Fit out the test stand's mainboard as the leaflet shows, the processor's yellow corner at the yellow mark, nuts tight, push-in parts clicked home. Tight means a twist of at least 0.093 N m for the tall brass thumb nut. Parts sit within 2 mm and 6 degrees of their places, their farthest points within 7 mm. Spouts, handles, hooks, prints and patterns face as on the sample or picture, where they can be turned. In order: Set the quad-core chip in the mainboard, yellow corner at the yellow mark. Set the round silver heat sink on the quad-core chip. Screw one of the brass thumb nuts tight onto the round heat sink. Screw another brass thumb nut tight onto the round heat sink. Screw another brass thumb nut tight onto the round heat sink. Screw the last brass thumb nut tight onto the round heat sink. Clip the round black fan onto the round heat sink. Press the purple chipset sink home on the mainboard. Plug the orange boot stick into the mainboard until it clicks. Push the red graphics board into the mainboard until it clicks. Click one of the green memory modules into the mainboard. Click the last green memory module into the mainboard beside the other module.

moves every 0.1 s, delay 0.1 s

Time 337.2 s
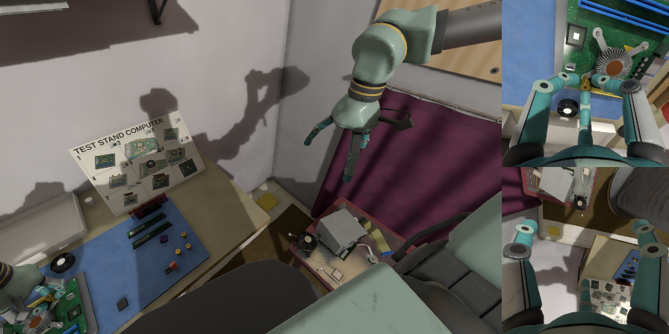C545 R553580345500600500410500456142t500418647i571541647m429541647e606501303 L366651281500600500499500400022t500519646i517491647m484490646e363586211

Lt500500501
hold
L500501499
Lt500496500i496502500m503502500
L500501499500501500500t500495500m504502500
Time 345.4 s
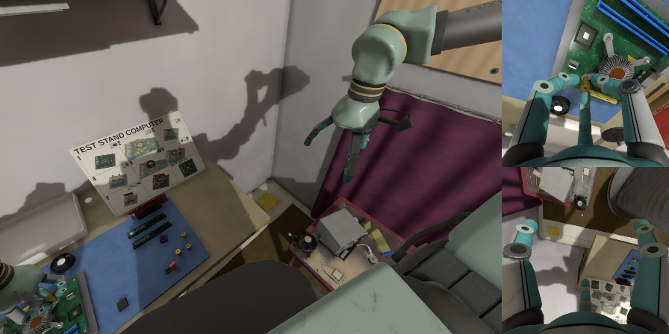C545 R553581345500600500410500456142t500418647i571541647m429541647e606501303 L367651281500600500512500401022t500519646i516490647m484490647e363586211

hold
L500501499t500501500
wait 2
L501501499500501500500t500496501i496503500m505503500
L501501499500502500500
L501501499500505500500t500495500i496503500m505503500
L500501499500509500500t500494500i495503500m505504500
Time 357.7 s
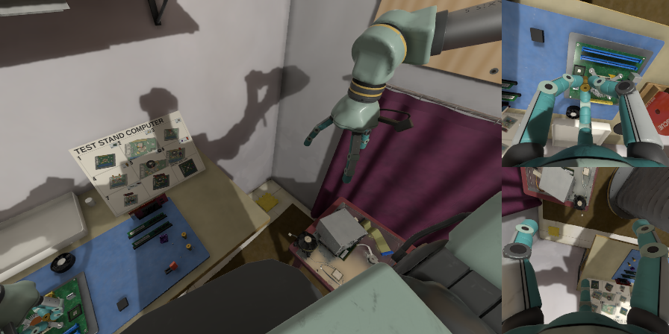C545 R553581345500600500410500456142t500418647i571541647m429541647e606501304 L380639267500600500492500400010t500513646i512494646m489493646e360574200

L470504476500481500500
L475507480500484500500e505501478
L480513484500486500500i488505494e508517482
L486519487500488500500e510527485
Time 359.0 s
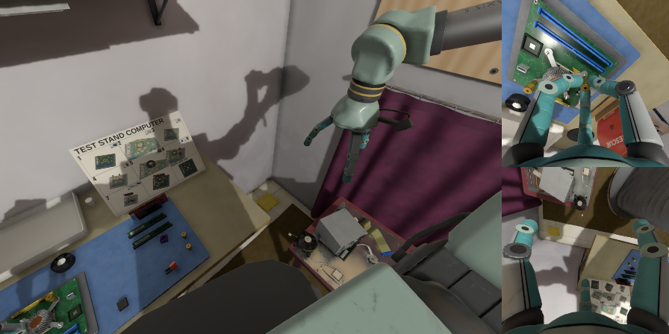C545 R553581345500600500410500456142t500418647i571541647m429541647e606501304 L364648255500600500528500404010t500513646i511494646m489493646e364579186

L500501501
L500503501
L501505500
L501507499i489504494m512507493
L501508499
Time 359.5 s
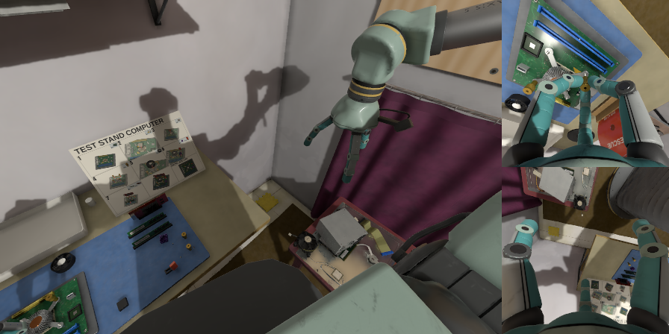C545 R553581345500600500410500456142t500418647i571541647m429541647e606501304 L364649256500600500528500404010t500513646i511494646m489493646e364579186

L501508499
L501508499
L500507499
L501501499
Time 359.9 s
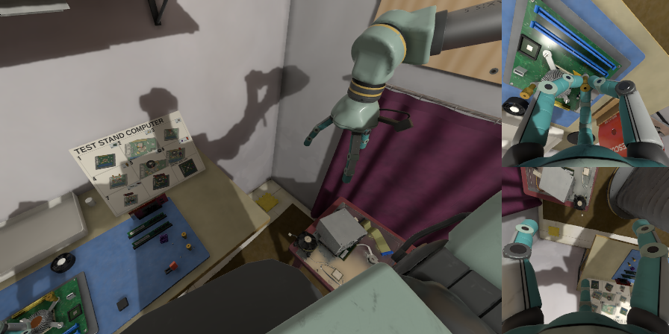C545 R553581345500600500410500456142t500418647i571541647m429541647e606501304 L364651256500600500528500404009t500513646i511494645m489494646e365581187

L500500499
hold
hold
hold
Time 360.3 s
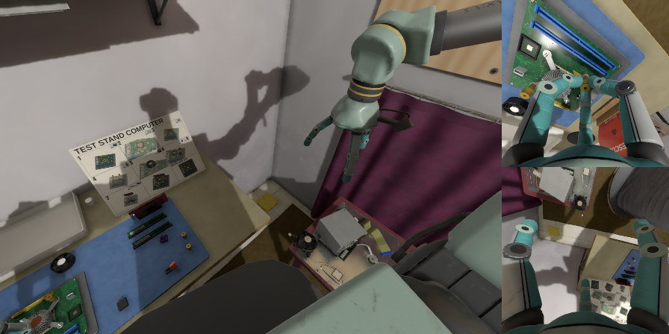C545 R553581345500600500410500456142t500418647i571541647m429541647e606501304 L364651256500600500528500404009t500513646i511494645m489494646e365581187

hold
L500501499500502500500
L500501499500514500500t500492496i487506493m514506492
L500501499500528500500
L500501499500546500500t500491496i486507493m515506492
L500501499500559500500
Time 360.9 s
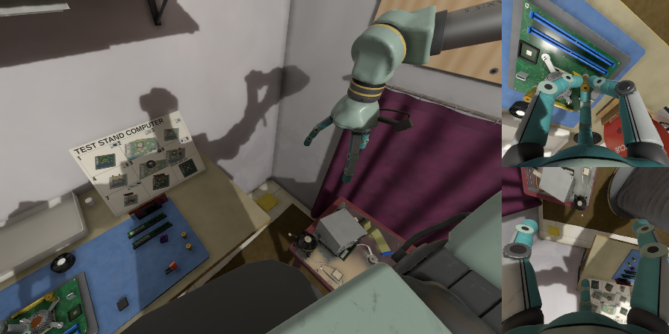C545 R553581345500600500410500456142t500418647i571541647m429541647e606501304 L364651256500600500515500401009t500513646i511494645m489494646e364580187

L500501499500567500500
L500501499500570500500
L500501499500571500500
L500501499500571500500
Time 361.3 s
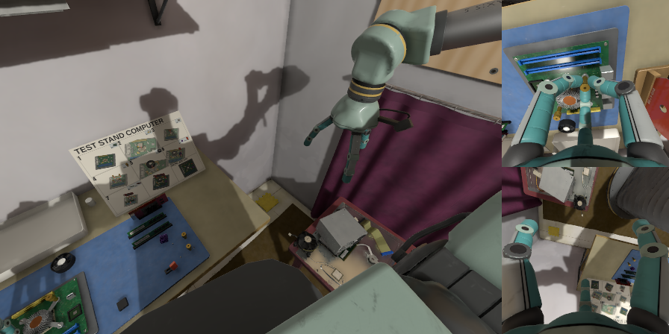C545 R553581345500600500410500456142t500418647i571541647m429541647e606501304 L364651256500600500444500417009t500513646i511494646m489494646e363577187

L500501499500571500500
L500502499500571500500
L500502499500572500500
L500501499500572500500
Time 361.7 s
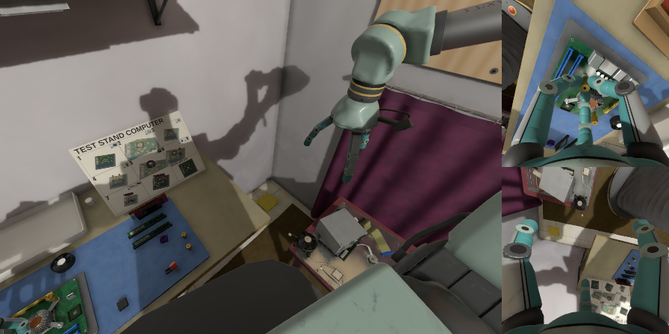C545 R553581345500600500410500456142t500418647i571541647m429541647e606501304 L364651256500600500403500476009t500512646i511494646m489493646e362575188

L500501499500571500500
L500501499500571500500
L501502499500571500500
L501502499500571500500
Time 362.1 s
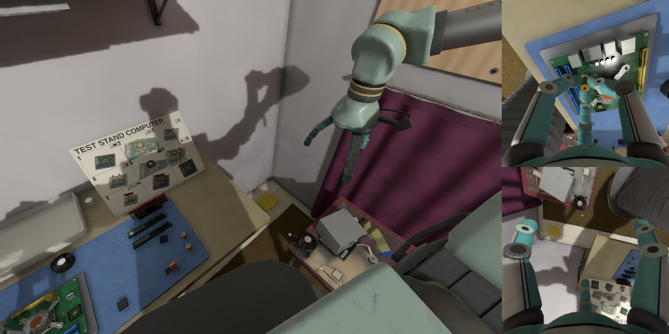C545 R553581345500600500410500456142t500418647i571541647m429541647e606501304 L364651256500600500424500565009t500512646i511494646m489493646e362573189

L501501499500571500500
L500501499500571500500
L500501499500572500500
L500502498500572500500
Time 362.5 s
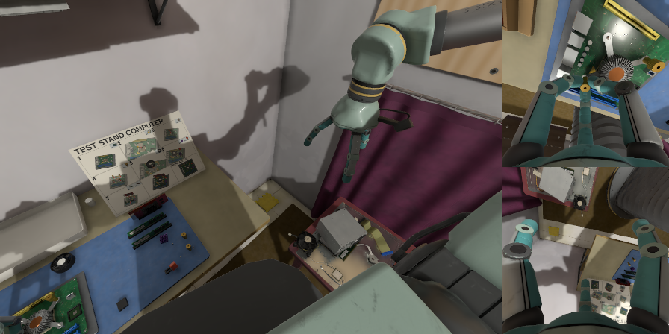C545 R553581345500600500410500456142t500418647i571541647m429541647e606501304 L364651256500600500499500600009t500513646i511494646m489494646e361571189

L500501498500572500500
L500501498500571500500
L500502498500571500500
L500502498500571500500
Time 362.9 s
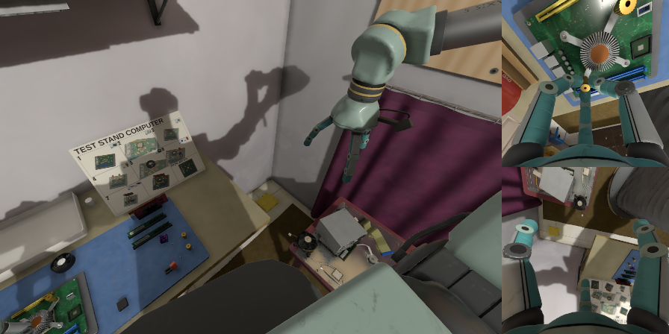C545 R553581345500600500410500456142t500418647i571541647m429541647e606501304 L364651256500600500567500574009t500513646i511494646m489494646e361570190

L500501499500571500500
L500501499500571500500
L500501499500571500500
L500502498500571500500i486506491
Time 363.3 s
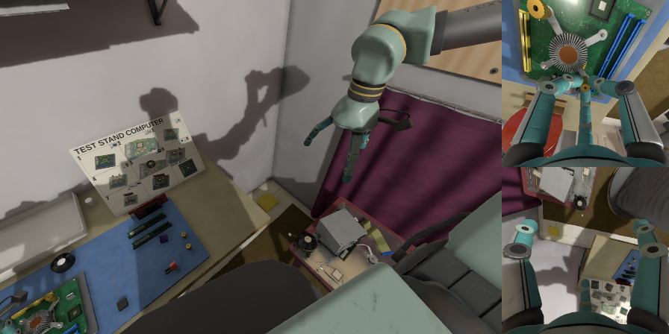C545 R553581345500600500410500456142t500418647i571541647m429541647e606501304 L364651256500600500599500489009t500513646i511494646m489494646e360569190

L500502499500571500500
L500502499500568500500
L500501499500548500500
L500501499500526500500
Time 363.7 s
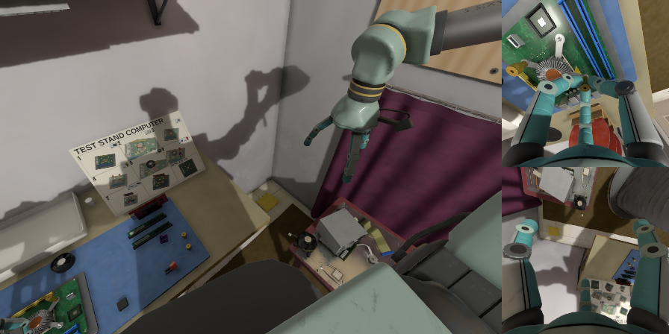C545 R553581345500600500410500456142t500418647i571541647m429541647e606501304 L364652256500600500559500419009t500513646i511494645m489494646e360568190

hold
hold
hold
hold
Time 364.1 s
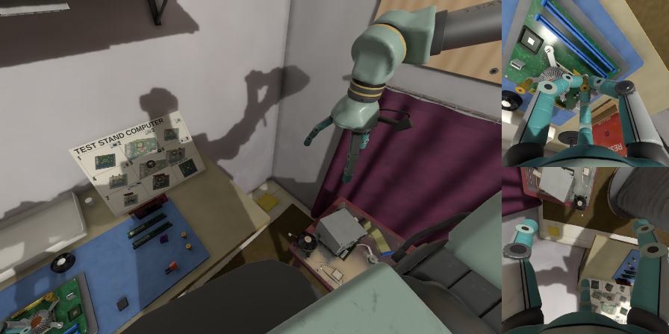C545 R553581345500600500410500456142t500418647i571541647m429541647e606501304 L364651256500600500539500408009t500513646i511494645m489494646e360568190

L500501499500497500500t500496498i493504497m508503496
L500500499500491500500t500499500i499500500m501500500
L501499499500478500500t500502500i501499500m499499500
L501499499500463500500t500503500i502499500m498499500
L501498499500449500500t500504499i502498499m497499499
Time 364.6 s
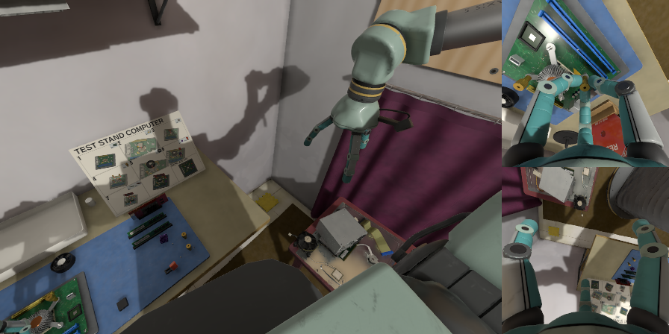C545 R553581345500600500410500456142t500418647i571541647m429541647e606501304 L364651256500600500548500412012t500514646i513493646m488492646e360568190

L501498499500439500500t500503500
L501499499500433500500
L501500500500431500500i501499501m498499501
L501501500500431500500t500501501i501499501m498499501
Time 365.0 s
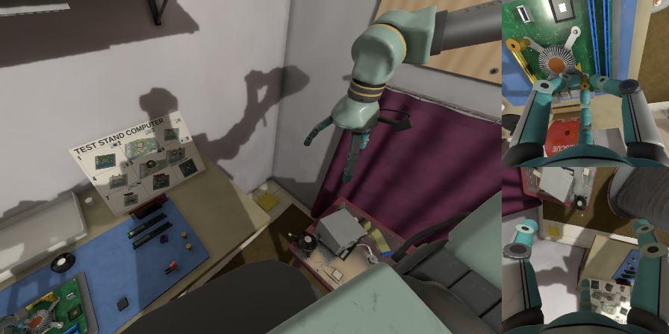C545 R553581345500600500410500456142t500418647i571541647m429541647e606501304 L365650256500600500592500461018t500518646i515491645m486492645e361568190

L500501500500431500500i501499501m498499501
L500500500500430501500t500501500i501500500
L500500500500430501500t500501500
L501500499500430500500i501500500e500500501
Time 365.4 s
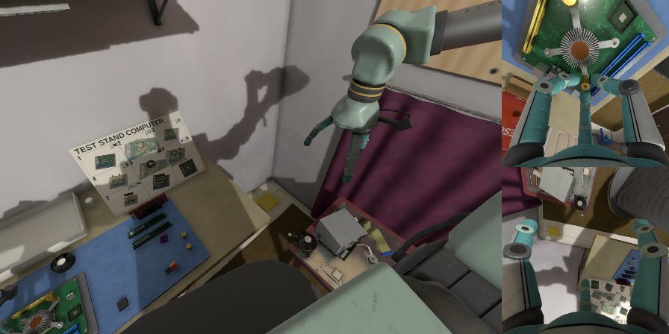C545 R553581345500600500410500456142t500418647i571541647m429541647e606501304 L365650256500600500591500541021t500519647i516490646m484491646e361570189

L501501499500430500500
L500501499500430500500
L500501499500430500500
L500501500500431500500
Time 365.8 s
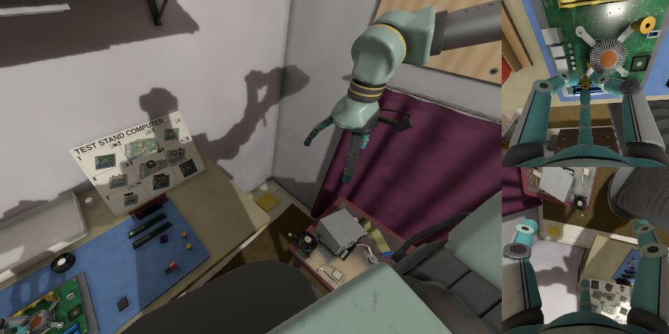C545 R553581345500600500410500456142t500418647i571541647m429541647e606501304 L365651256500600500532500595022t500519646i517491646m484490646e361570189

L500501499500431500500
L500501499500430501500
L500500499500430501500
L501500499500430500500
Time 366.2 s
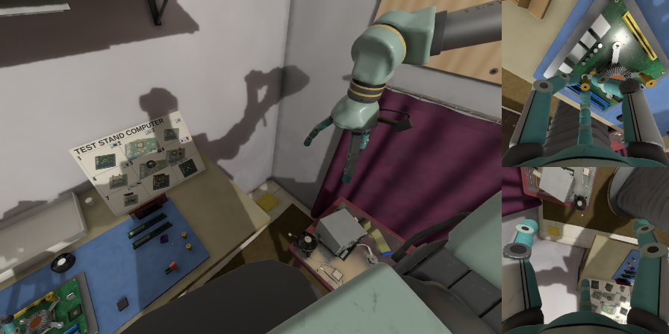C545 R553581345500600500410500456142t500418647i571541647m429541647e606501304 L364651256500600500452500588022t500519647i517490646m484490646e361572189

L501501499500431500500
L501501499500430500500
L500501499500430500500
L500500499500430500500
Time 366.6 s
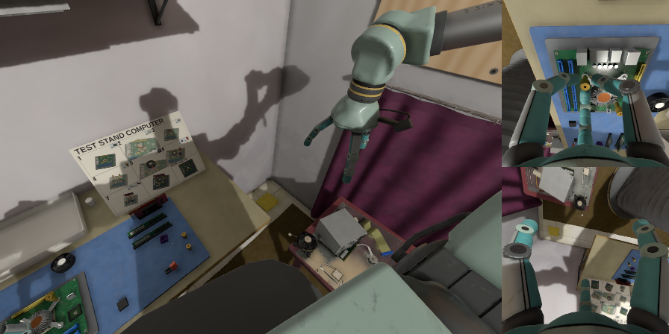C545 R553581345500600500410500456142t500418647i571541647m429541647e606501304 L364651256500600500403500524022t500519647i517490646m484490646e362573188

L500501498500431500500
L501501498500431500500
L501501499500430500500
L501501499500430500500e501504500
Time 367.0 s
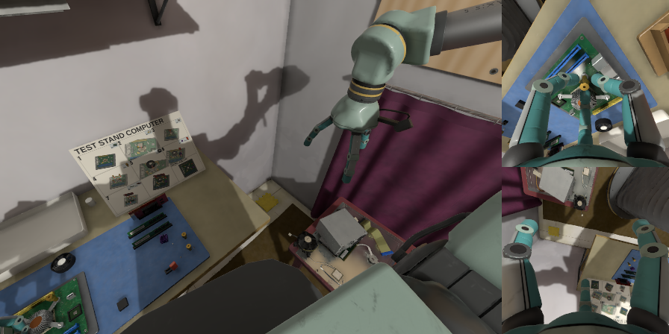C545 R553581345500600500410500456142t500418647i571541647m429541647e606501304 L364651256500600500417500445022t500519647i517490646m484490646e363576187

L501502499500430500500
L501503499500430500500
L501503499500434500500
L501503499500453500500
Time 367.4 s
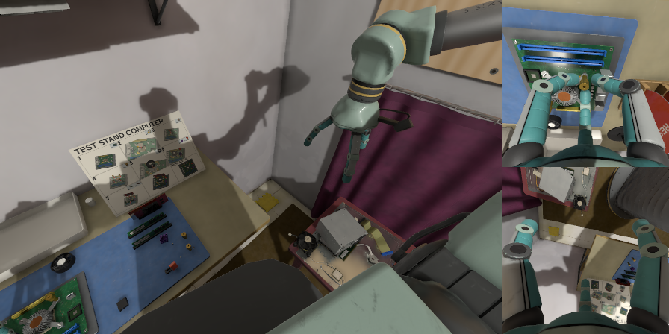C545 R553581345500600500410500456142t500418647i571541647m429541647e606501304 L364651256500600500475500403022t500519647i517490646m484490646e363578187

hold
hold
hold
hold
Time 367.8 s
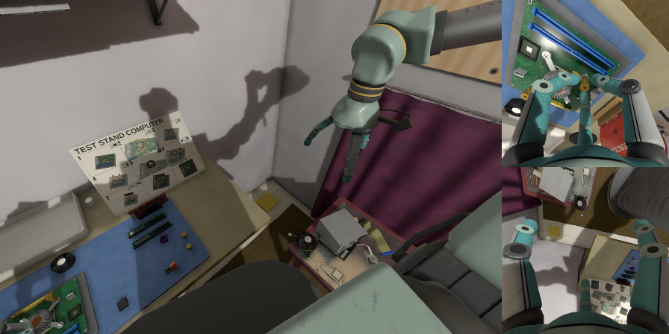C545 R553581345500600500410500456142t500418647i571541647m429541647e606501304 L364651256500600500526500403022t500519647i517490646m484490646e364580187

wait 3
L501500499
hold
hold
L501501499t500495500i496502500m504503500
L501501499500502500500
L501501499500505500500t500495500i496502500m504503500
L501501499500509500500t500495500i496502500m505502500
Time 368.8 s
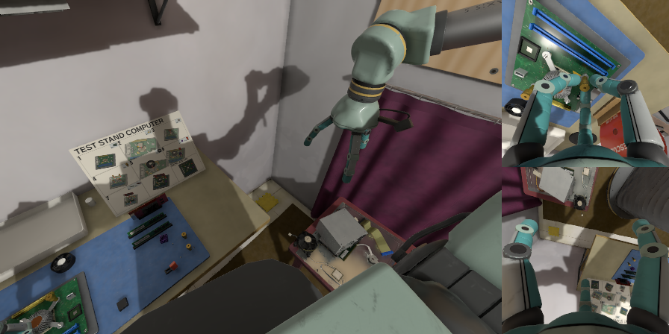C545 R553581345500600500410500456142t500418647i571541647m429541647e606501304 L365651256500600500525500403016t500516647i514492646m486492647e364580186

L501501499500522500500t500495500i496502500m501500500
L501501499500538500500t500499500i499501500m502501499
L500501500500555500500t500496497i494504496m508504495
L500501500500566500500t500492495i489507493m514507492
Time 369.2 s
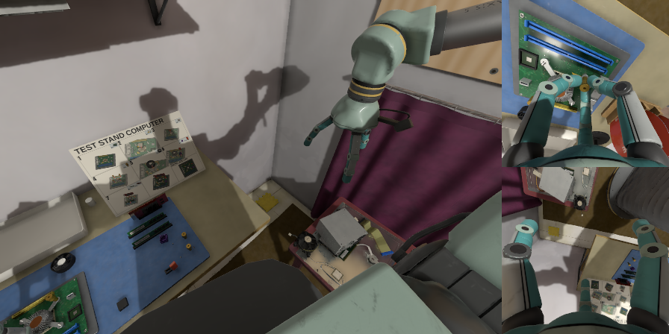C545 R553581345500600500410500456142t500418647i571541647m429541647e606501304 L365651256500600500502500400012t500512647i512492647m487493647e364579187

L500501500500572500500
L500500499501574500500t500491495i489507493m514506492
L501500499501574500500t500490495i487508492m515506492
L501500499500575500500t500489494m516507491
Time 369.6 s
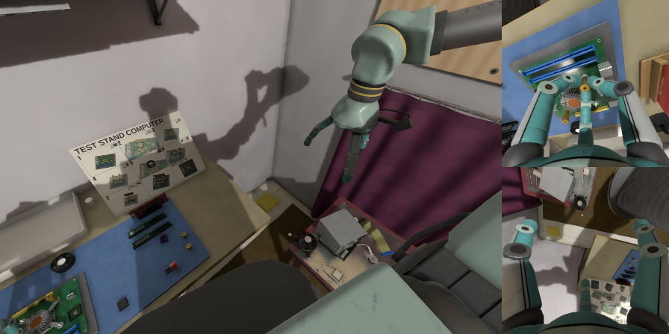C545 R553581345500600500410500456142t500418647i571541647m429541647e606501304 L365652256500600500429500430009t500512646i511493646m488495646e363576188

L501500500500575500500i486508492
L501500500500575500500
L501500499500575500500
L501500499500575501500
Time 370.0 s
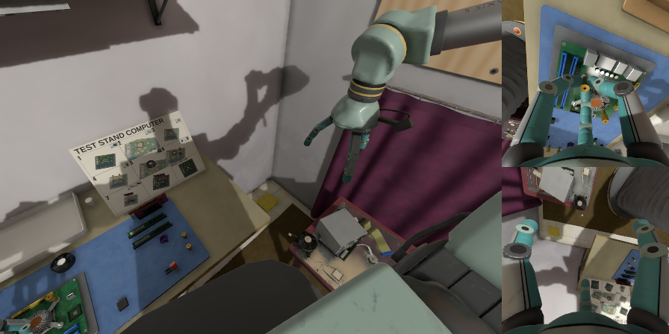C545 R553581345500600500410500456142t500418647i571541647m429541647e606501304 L365652256500600500400500500009t500512646i511493646m488495646e362574188

L501500499500575500500
L501500499500575500500
L501500499500575500500i486509492m516506492
L501500499501574500500
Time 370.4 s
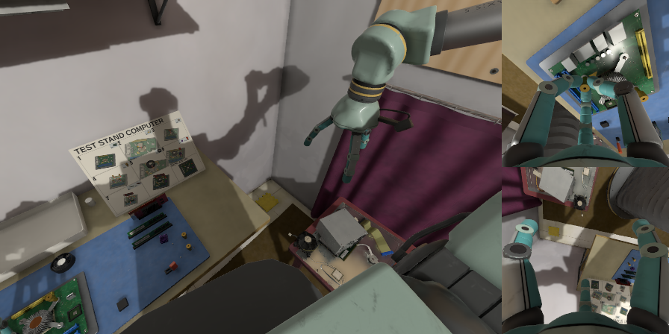C545 R553581345500600500410500456142t500418647i571541647m429541647e606501303 L365652256500600500446500584009t500512646i511493646m488495646e362572189

L501500499501574500500
L501500499500575500500
L501500499500575500500
L501500499500575500500
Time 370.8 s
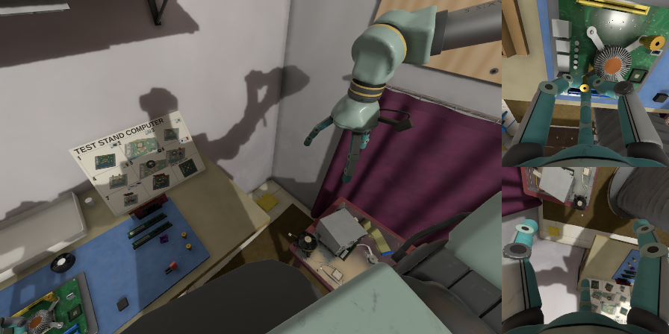C545 R553581345500600500410500456142t500418647i571541647m429541647e606501303 L365652256500600500530500595009t500512646i512494646m489494646e361571189

L501500499500575500500
L501500499500575500500
L501500499500575500500
L500500499500575500500
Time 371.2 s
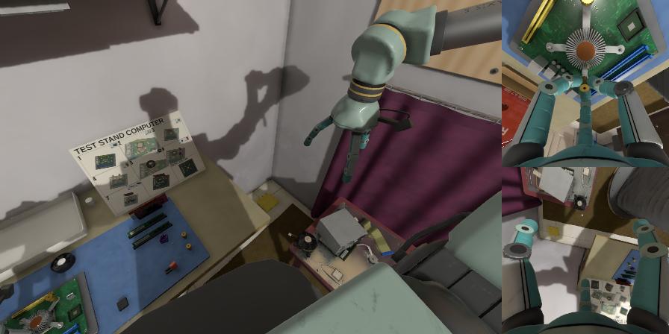C545 R553581345500600500410500456142t500418647i571541647m429541647e606501304 L365652256500600500593500536009t500512646i512493646m489494646e361570190

L500500499500575500500
L500500499500575500500
L500500499500575500500
L500500499500571500500
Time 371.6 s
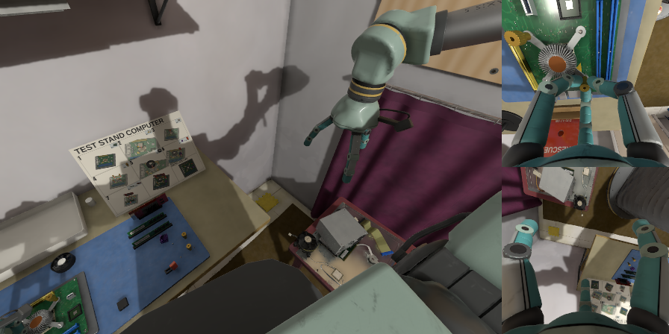C545 R553581345500600500410500456142t500418647i571541647m429541647e606501304 L365652256500600500587500451009t500512646i512493646m489494646e361568190

L501500499500550500500
L501500499500526500500
Lt500492496i487508492m513504493
Lt500493497i489506494m511503495
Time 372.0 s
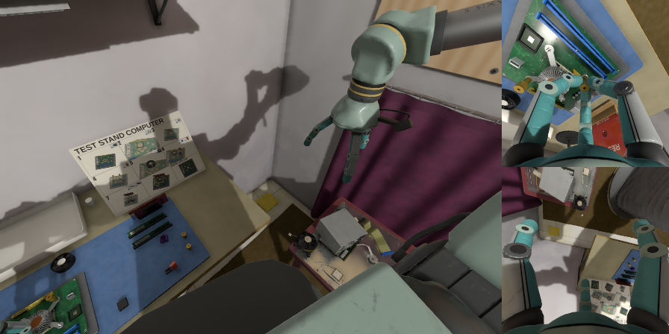C545 R553581345500600500410500456142t500418647i571541647m429541647e606501304 L365652256500600500539500408009t500512646i512494646m489494646e360568190

hold
hold
hold
L501500499500497500500t500495498i492505496m509503496
L501500499500492500500t500498499i497502499m503501499
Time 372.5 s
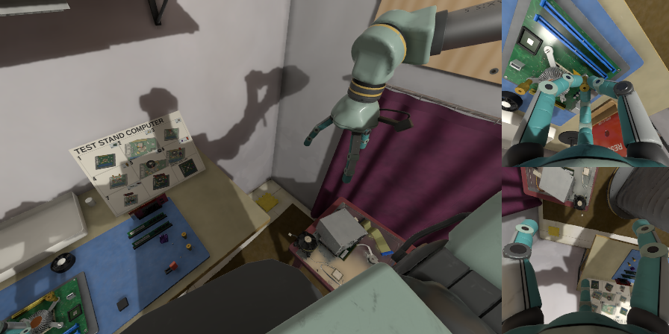C545 R553581345500600500410500456142t500418647i571541647m429541647e606501304 L365652256500600500538500408009t500512646i512493646m489494647e360567190

L501499499500479500500t500501500i501500500m499500500
L501499500500464500500t500502500i502499500m498499500
L501498500500449500500t500503499i502498499m497499499
L501498500500439500500t500504499i503497499m496498499
